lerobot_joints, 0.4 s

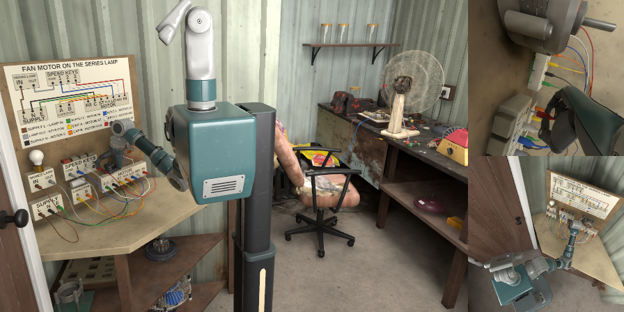R joints -7 35 57 99 40 -100 125, 353 -609 972, 85 8 -52, -48 -29 -83, 1, tips 17 35 106, 19 57 107, 7 44 64, -10 43 56, -22 42 51. Torso joints 770. Base. Camera 248 788 1520, -31 -88 -35, -94 34 0
{"j1.pos": -6.9, "j2.pos": 35.0, "j3.pos": 56.8, "j4.pos": 99.3, "j5.pos": 40.1, "j6.pos": -100.4, "j7.pos": 125.3, "grip.pos": 1, "thumb_x.pos": 17.5, "thumb_y.pos": 34.6, "thumb_z.pos": 105.6, "index_x.pos": 18.5, "index_y.pos": 57.0, "index_z.pos": 107.4, "middle_x.pos": 6.6, "middle_y.pos": 44.4, "middle_z.pos": 63.5, "ring_x.pos": -9.7, "ring_y.pos": 43.2, "ring_z.pos": 56.2, "little_x.pos": -22.1, "little_y.pos": 41.9, "little_z.pos": 51.3, "t1.pos": 769.9, "forward.pos": 0.0, "left.pos": 0.0, "turn_left.pos": 0.0}

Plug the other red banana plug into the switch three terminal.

{"j1.pos": -5.8, "j2.pos": 36.6, "j3.pos": 56.1, "j4.pos": 96.8, "j5.pos": 40.5, "j6.pos": -100.5, "j7.pos": 124.7, "grip.pos": 0, "thumb_x.pos": 17.7, "thumb_y.pos": 37.4, "thumb_z.pos": 104.0, "index_x.pos": 19.1, "index_y.pos": 53.5, "index_z.pos": 105.4, "middle_x.pos": 6.6, "middle_y.pos": 44.4, "middle_z.pos": 63.6, "ring_x.pos": -9.8, "ring_y.pos": 43.2, "ring_z.pos": 55.8, "little_x.pos": -21.6, "little_y.pos": 41.1, "little_z.pos": 51.6, "t1.pos": 769.9, "forward.pos": 0.1, "left.pos": 0.0, "turn_left.pos": 0.0}
